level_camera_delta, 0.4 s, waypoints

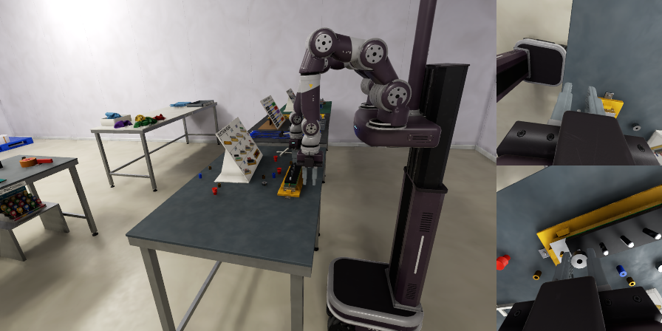R 223 488 1283, 0 100 0, -46 0 -89, 26. L 214 447 926, 0 100 0, -95 0 30, 25. Base. Camera 569, -3 36 93, 100 7 0

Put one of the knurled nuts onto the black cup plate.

R500509500500500500474 L500500500 B500500500
